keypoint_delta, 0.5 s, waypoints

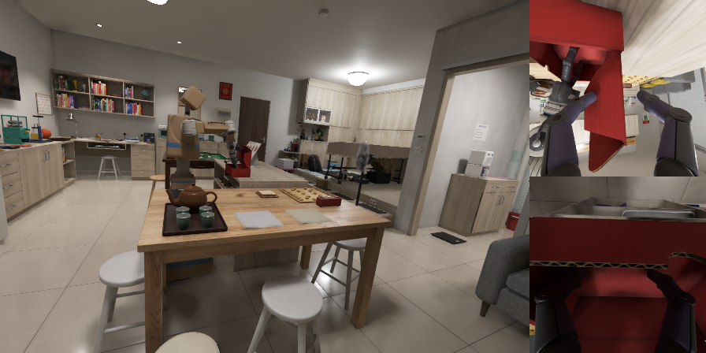R -209 367 1900, 28 95 11, -36 0 93, 89, tips 0 -53 146, 0 52 146. L -200 230 2079, 54 53 -65, 77 0 64, 61, tips 0 37 146, 0 -40 146. Base. Camera 386, 2 19 98, 100 -9 0

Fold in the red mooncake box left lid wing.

R501510499502499496498500504t500501501i500504502 L528500480473499469489499503t500492500i500509500 B500500500
